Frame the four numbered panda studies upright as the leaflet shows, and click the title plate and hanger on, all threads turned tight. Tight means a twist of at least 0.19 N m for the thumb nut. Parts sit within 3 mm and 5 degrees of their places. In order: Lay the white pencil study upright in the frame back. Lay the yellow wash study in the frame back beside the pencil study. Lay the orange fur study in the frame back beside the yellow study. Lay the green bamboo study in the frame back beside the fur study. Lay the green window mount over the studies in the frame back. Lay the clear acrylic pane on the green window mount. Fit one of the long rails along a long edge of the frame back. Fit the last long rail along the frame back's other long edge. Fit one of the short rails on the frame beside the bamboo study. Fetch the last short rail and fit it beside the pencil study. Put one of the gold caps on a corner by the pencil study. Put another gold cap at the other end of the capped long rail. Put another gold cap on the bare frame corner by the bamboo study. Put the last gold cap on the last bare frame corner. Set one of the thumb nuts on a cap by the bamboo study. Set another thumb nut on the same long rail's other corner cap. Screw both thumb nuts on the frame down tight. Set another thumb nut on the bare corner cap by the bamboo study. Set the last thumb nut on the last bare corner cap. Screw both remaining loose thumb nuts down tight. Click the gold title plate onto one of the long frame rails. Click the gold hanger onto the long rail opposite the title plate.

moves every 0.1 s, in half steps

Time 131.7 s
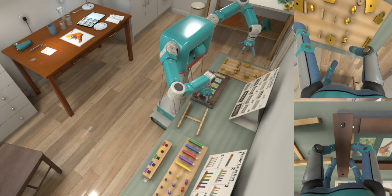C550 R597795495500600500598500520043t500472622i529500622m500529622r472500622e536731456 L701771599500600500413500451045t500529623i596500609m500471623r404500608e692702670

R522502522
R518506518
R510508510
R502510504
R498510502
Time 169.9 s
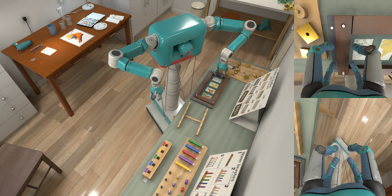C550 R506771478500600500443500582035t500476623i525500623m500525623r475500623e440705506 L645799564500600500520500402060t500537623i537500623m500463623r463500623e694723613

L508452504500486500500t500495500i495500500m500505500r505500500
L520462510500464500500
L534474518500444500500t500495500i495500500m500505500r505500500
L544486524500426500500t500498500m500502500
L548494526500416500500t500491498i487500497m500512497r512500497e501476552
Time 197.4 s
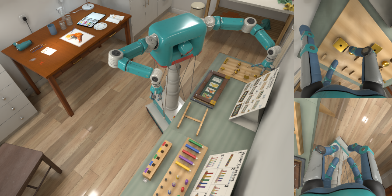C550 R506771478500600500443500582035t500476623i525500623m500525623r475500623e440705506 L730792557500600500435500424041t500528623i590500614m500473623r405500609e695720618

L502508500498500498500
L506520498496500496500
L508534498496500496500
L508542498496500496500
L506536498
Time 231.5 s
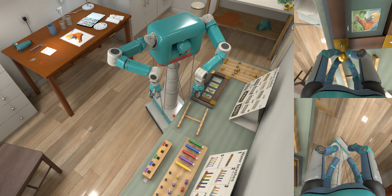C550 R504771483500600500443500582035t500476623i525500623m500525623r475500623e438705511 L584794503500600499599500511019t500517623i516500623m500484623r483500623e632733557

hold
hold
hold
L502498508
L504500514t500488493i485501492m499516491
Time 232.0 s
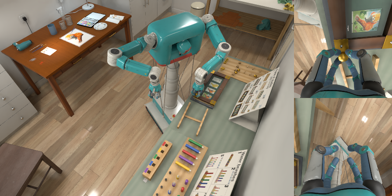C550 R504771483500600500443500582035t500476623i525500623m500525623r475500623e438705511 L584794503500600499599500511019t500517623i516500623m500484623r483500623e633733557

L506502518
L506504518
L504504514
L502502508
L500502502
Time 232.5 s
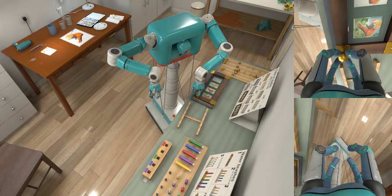C550 R504771483500600500443500582035t500476623i525500623m500525623r475500623e438705511 L585795507500600499599500511019t500516623i516500623m500484623r483500623e637735558

L500502502i485501492m499516492
L500502502
L500504502
L498504500
L498504500
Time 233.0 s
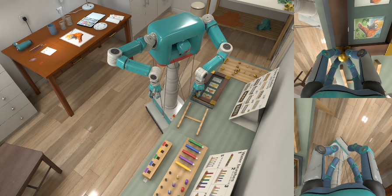C550 R504771483500600500443500582035t500476623i525500623m500525623r475500623e438705511 L585797507500600499599500511019t500516622i516500623m500484623r483500623e636735558

L500504502
hold
L500500500
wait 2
Lt500494498i492500497m499508497r508500497
Lt500501500i499500500m500501500r501500500
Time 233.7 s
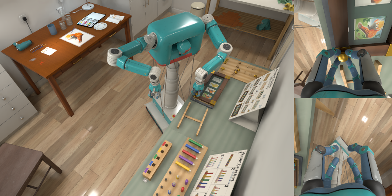C550 R504771483500600500443500582035t500476623i525500623m500525623r475500623e438705511 L585798507500600499599500511020t500517623i517500623m500484623r483500623e636736559

Lt500501500i501500500m500499500r499500500
Lt500502500i502500500m500497500r497500500
L500502502t500503499i503500499m500496499r496500499
Lr497500500
Li502500500m500498500
Lt500501500i503500500m500497500r498500500
Lt500501501r498500500
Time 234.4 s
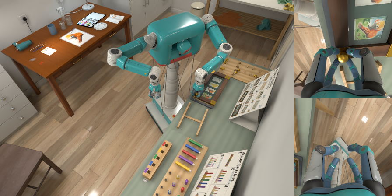C550 R504771483500600500443500582035t500476623i525500623m500525623r475500623e438705511 L585798507500600499599500511028t500521622i520500623m500479623r479500623e636736559

Lt500501501
Lt500501501
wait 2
L498486500t500502500i502500500m500498500r498500500
L500474502i502500501
L508464508500498498500
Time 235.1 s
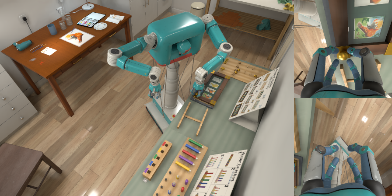C550 R504771483500600500443500582035t500476623i525500623m500525623r475500623e438705511 L585796507500600499599500511034t500524623i524500623m500476623r476500623e637735558

L522460516500496498500t500499500i500500501m500501500r501500500
L544470532500492500500t500499500i499500500r501500500
L566486551500488500500
L579496561500484500500
L583498561500484502500
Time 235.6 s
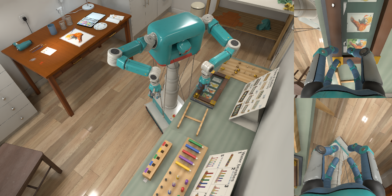C550 R504771483500600500443500582035t500476623i525500623m500525623r475500623e438705511 L597790515501600499598499518033t500523623i524500623m500477623r477500623e654732565

L583498561502484502500
L583500563502484500500
L583500563502484500500
L583498561502484500500
L583498561500484500500
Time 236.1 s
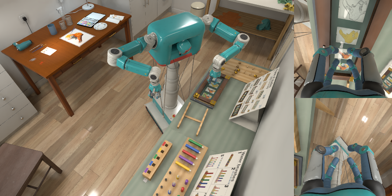C550 R504771483500600500443500582035t500476623i525500623m500525623r475500623e438705511 L623790533500600499594500535033t500523623i524500623m500477623r477500623e675732584

L583498561500484500500
L583498561502484500500e549478582
L585498561502484500500
L583500561500484500500
L583500563500484500500
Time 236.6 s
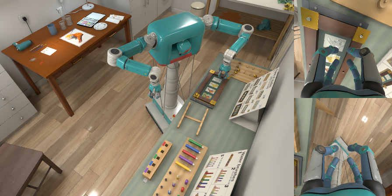C550 R504771483500600500443500582035t500476623i525500623m500525623r475500623e438705511 L647791549500600499587501549033t500523623i524500623m500477623r477500623e689727609

L583498563502484500500
L583498561502484500500
L583498559500484498500
L585498561500484498500
L583498561500484500500
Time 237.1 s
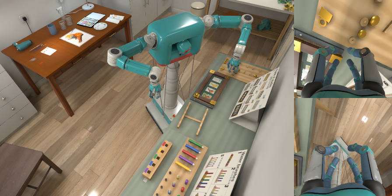C550 R504771483500600500443500582035t500476623i525500623m500525623r475500623e438705511 L668791564500600500580500561033t500523623i524500623m500477623r477500623e693719633

L583498561500484500500
L579500557500486500500
L571500553500486500500
L552500537500490500500
L528500520
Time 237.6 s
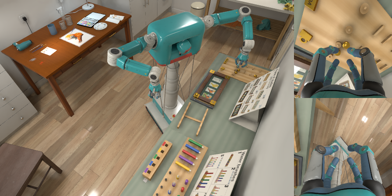C550 R504771483500600500443500582035t500476623i525500623m500525623r475500623e438705511 L690792580500600499570501571033t500523623i524500623m500477623r477500623e691712648

L510500508502498500500
L502502504
hold
hold
hold
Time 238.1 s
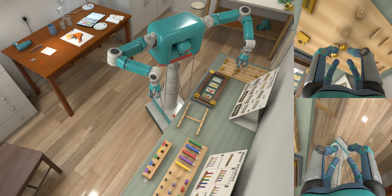C550 R504771483500600500443500582035t500476623i525500623m500525623r475500623e438705511 L691792581500600500569500572033t500523623i524500623m500477623r477500623e691712649

L500508500
L500518500
L502528502498500500500
L502536500
L500534500e502514490
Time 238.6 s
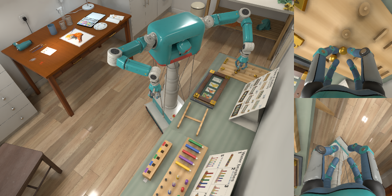C550 R504771483500600500443500582035t500476623i525500623m500525623r475500623e438705511 L692800581500600499569501572033t500523623i524500623m500477623r477500623e691715648

L500528502e502508492
L500518500
L500514500
L500512502
L500504502
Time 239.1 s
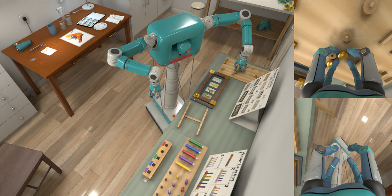C550 R504771483500600500443500582035t500476623i525500623m500525623r475500623e438705511 L692805581500600499569500572033t500523623i524500623m500477623r477500623e692718646

hold
Lm500499501
Lt500496500i495500500m500503501r503500501
Lt500495500m500504500r504500500
Lt500495500i494500500m500505500r505500500
Lt500495500i494500500m500505500r506500500
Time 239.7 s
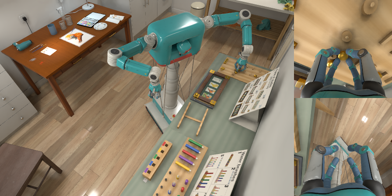C550 R504771483500600500443500582035t500476623i525500623m500525623r475500623e438705511 L692805581500600499569501572024t500518623i518500624m500481623r481500623e692718646

Lt500495500i494500500m500505500r505500500
Lt500499499i498500499m500502499r502500499
Lt500495497i492500496m500508496r508500496
L498500500t500490495i486500492m500514493r514500493
Lt500488494i483500491m500517491r517500491
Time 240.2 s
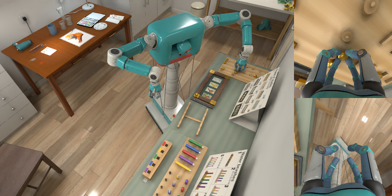C550 R504771483500600500443500582035t500476623i525500623m500525623r475500623e438705511 L692805581500600499569501572020t500517623i516500623m500483623r483500623e692718646

hold
hold
R516502506500496500500 L500496500m500515492
R536506512500492500500 L500492500
R562510519500486500500 L502484500
